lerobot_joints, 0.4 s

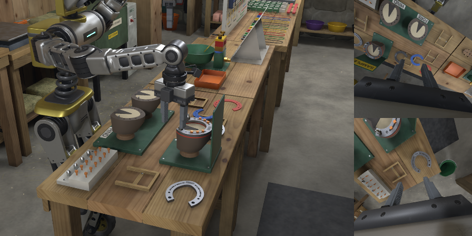R joints 96 38 -78 38 -100 104 -71, 574 -415 1107, 0 0 -100, 94 -35 0, 54. L joints 143 11 -118 74 -37 93 -118, 425 46 1280, 1 -1 -100, -20 98 -1, 44. Torso joints 466. Base. Camera 862 -1457 1653, -23 87 -44, 96 27 2
{"right_j1.pos": 96.1, "right_j2.pos": 38.2, "right_j3.pos": -77.6, "right_j4.pos": 37.9, "right_j5.pos": -99.9, "right_j6.pos": 103.7, "right_j7.pos": -70.7, "right_grip.pos": 49, "left_j1.pos": 143.3, "left_j2.pos": 11.2, "left_j3.pos": -118.5, "left_j4.pos": 74.1, "left_j5.pos": -37.1, "left_j6.pos": 93.5, "left_j7.pos": -117.6, "left_grip.pos": 40, "t1.pos": 466.3, "forward.pos": 0.0, "left.pos": 0.0, "turn_left.pos": 0.0}

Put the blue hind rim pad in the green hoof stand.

{"right_j1.pos": 85.6, "right_j2.pos": 41.0, "right_j3.pos": -77.7, "right_j4.pos": 43.1, "right_j5.pos": -99.1, "right_j6.pos": 94.0, "right_j7.pos": -68.4, "right_grip.pos": 35, "left_j1.pos": 138.2, "left_j2.pos": 13.9, "left_j3.pos": -126.3, "left_j4.pos": 74.6, "left_j5.pos": -40.5, "left_j6.pos": 84.4, "left_j7.pos": -97.8, "left_grip.pos": 35, "t1.pos": 465.5, "forward.pos": -0.1, "left.pos": 0.1, "turn_left.pos": 0.0}
